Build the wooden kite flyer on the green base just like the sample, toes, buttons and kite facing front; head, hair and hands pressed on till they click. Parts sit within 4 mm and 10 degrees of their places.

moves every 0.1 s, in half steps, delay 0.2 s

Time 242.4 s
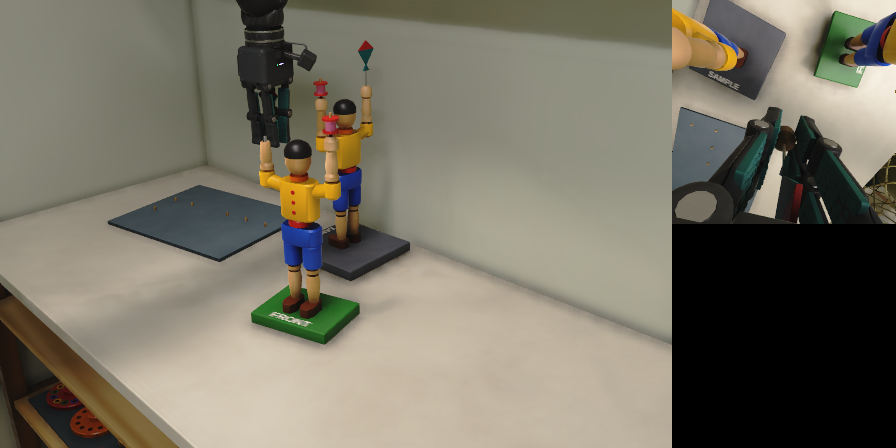C523 R469581541500600501445501416017e406458460

R505438406
R505446421
R502464444
R501486463498498501500
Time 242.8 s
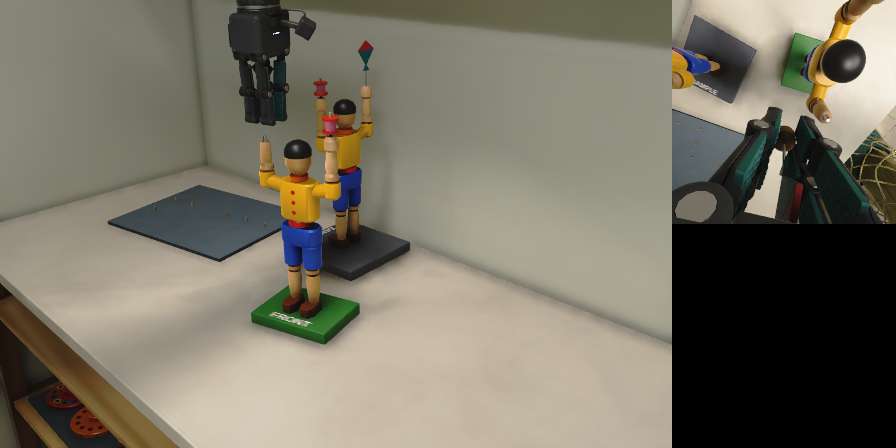C523 R470566518500600501447501415017e401449439

R503504480
R502514493
R500516500
R498510501e507504502
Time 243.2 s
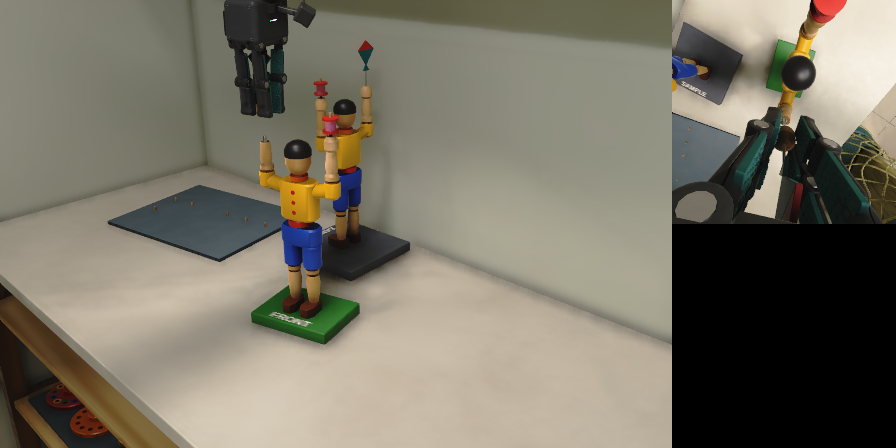C523 R470561509500600501448501415017e399447431

R498504501e506502498
Re502502499
hold
hold
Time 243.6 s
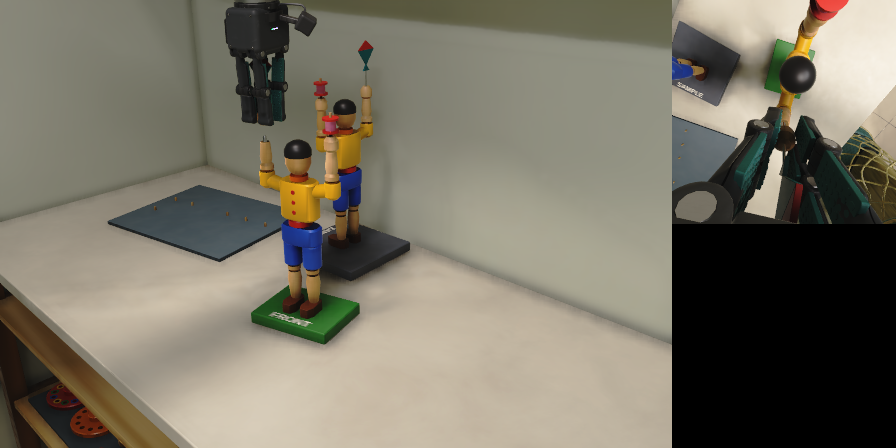C523 R470564509500600500448500415017e400447432

hold
R498506501
R498514501500498500500
R498518501
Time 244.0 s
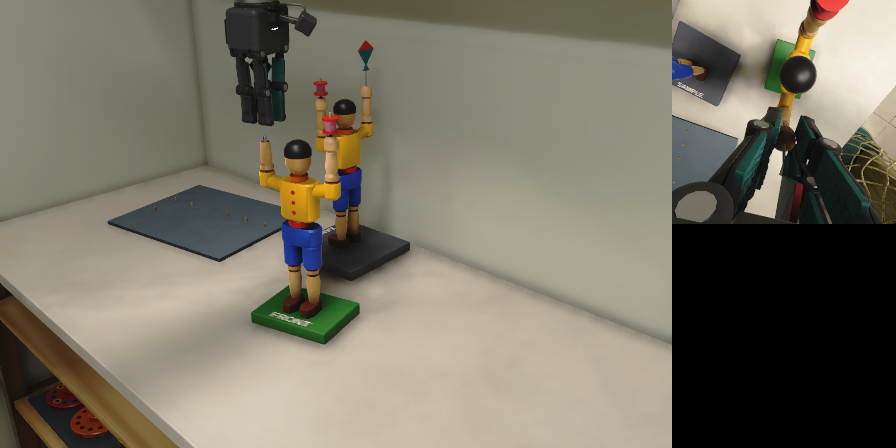C523 R470564509500600500448500415017e400447432

R498516501
R498514501
R498514501
hold
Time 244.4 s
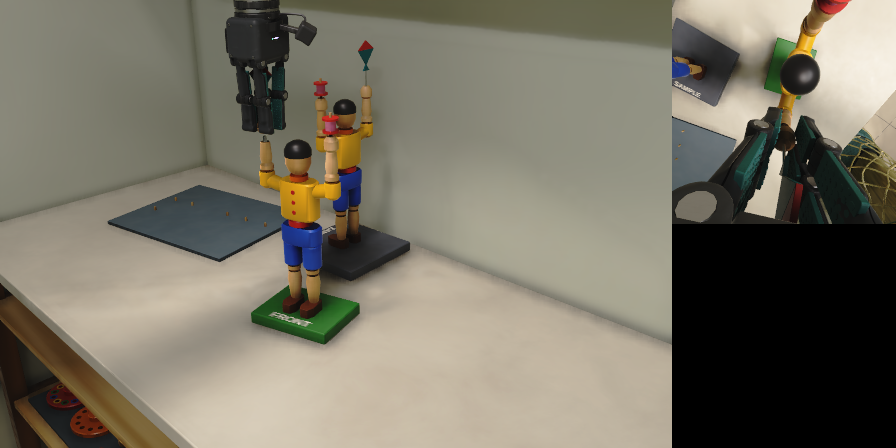C523 R470568509500600500449500414017e401448433

hold
hold
R498504501
R498510501
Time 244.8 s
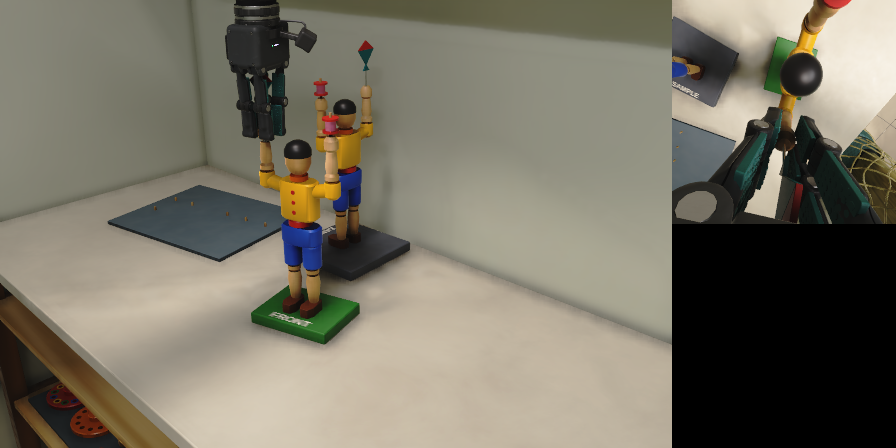C523 R470569509500600500449500414017e402449433

R500512500
R499512498
hold
hold
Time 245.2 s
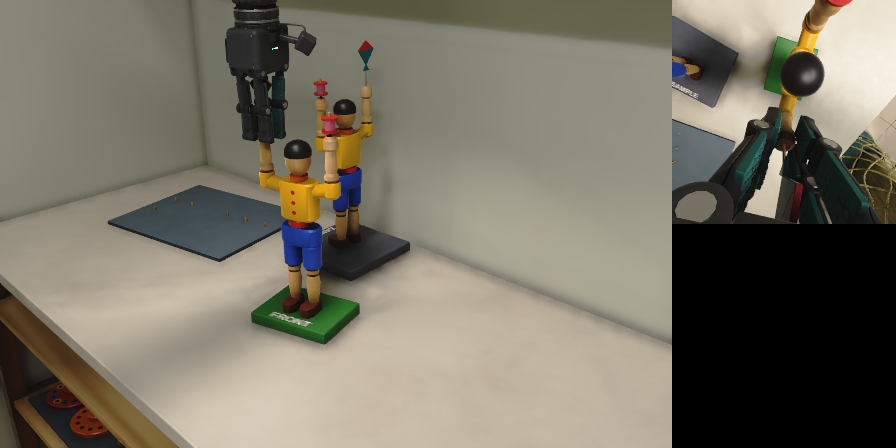C523 R470571510500600500449500414017e402449434

hold
R500500500
R500490500
R500490500e502500493
Re504500494
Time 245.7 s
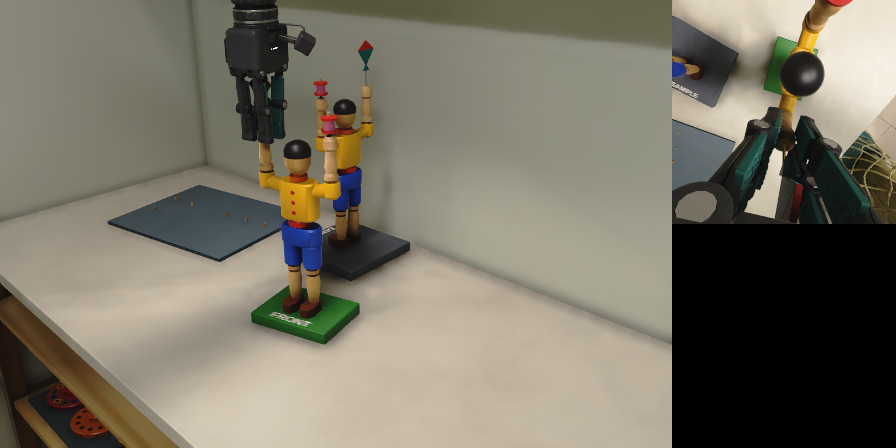C523 R470571509500600500449500414017e402449434

hold
hold
hold
R498502501
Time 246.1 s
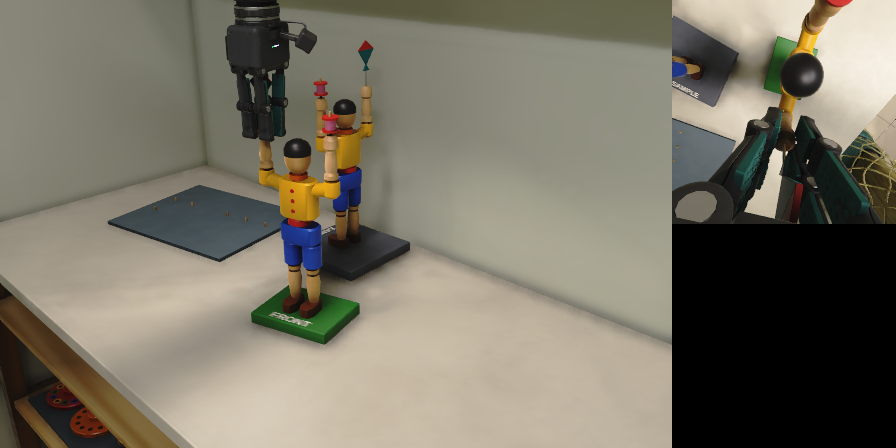C523 R470570509499600501449500414017e402449433

R498506501
hold
R499502498500500500524
hold
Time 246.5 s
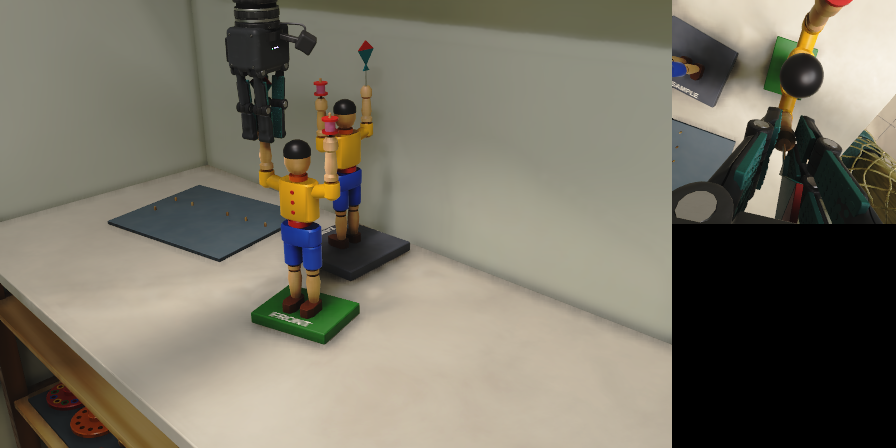C523 R470570509500600500449500414017e402449434

hold
hold
hold
R498498501
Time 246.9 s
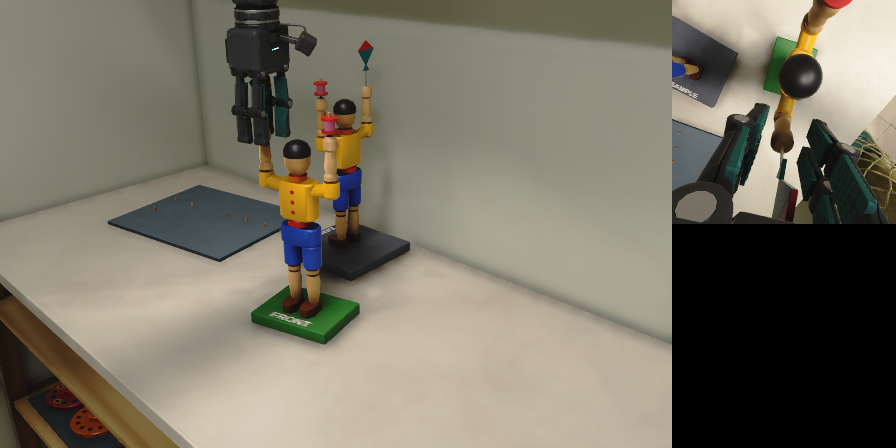C523 R470571509500600500449500414041e402449433

hold
hold
R510482498
R520464497
R526456495
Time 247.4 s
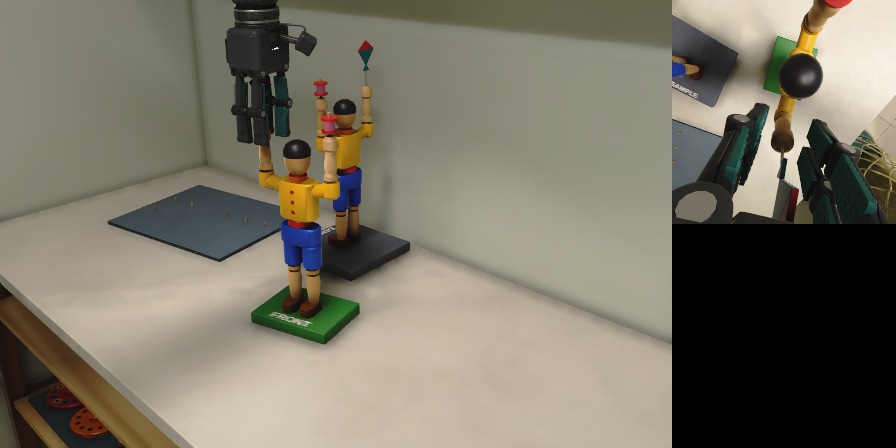C523 R470570509500600500449500414041e402449433

R527452492
R536436493e503500480
R545420489e505500479
R551414487e506502483
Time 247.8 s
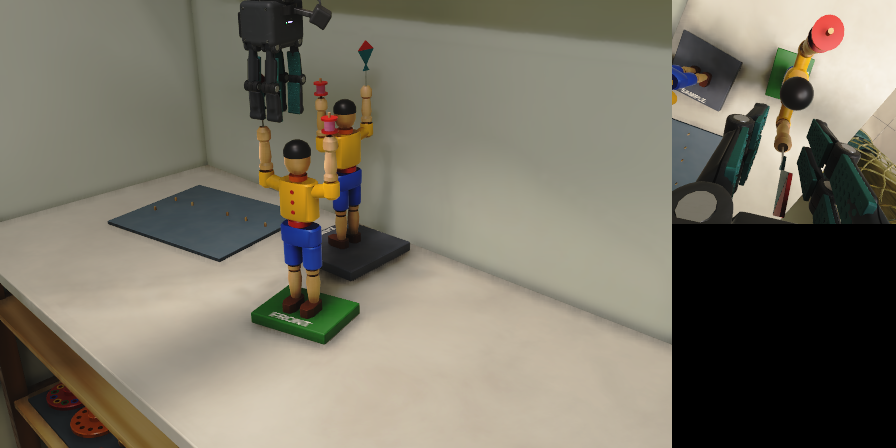C523 R476560508499600500448500414041e402448431

R551414489e508502488
R541430491e506502493
R528452494e506502498
R514476497e503502501
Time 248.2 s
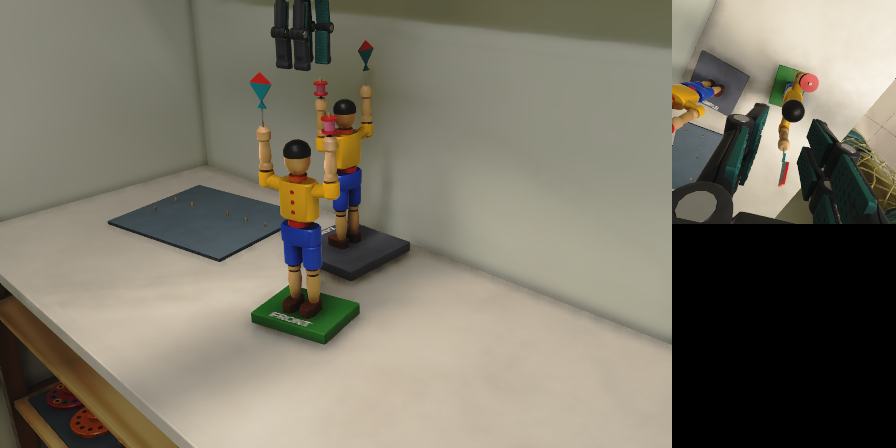C523 R487541505499600501449500414041e403449426

Re501502502
hold
hold
R498498501
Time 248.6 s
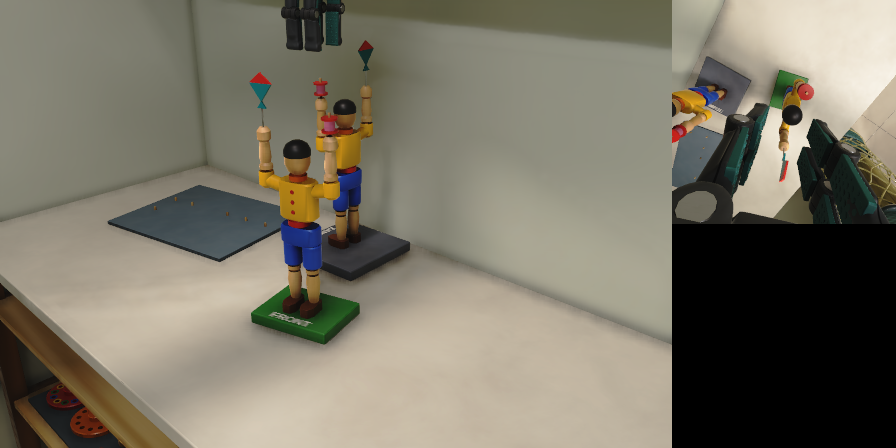C523 R490537504499600501449500414041e404449426

hold
hold
hold
hold
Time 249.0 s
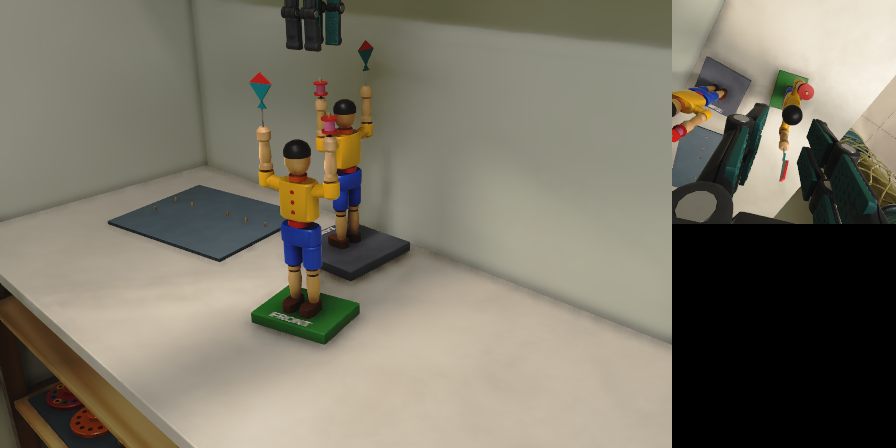C523 R490536504500600500449500414041e404449426

hold
hold
hold
hold
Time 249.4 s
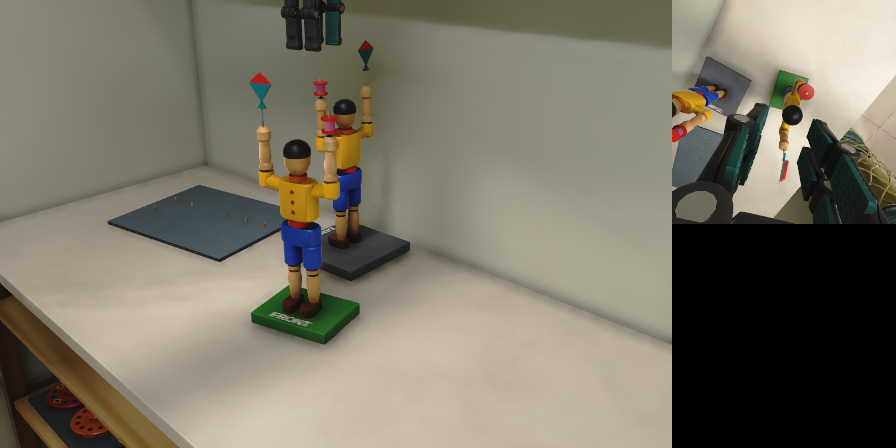C523 R490537504500600500449500414041e404449426

done
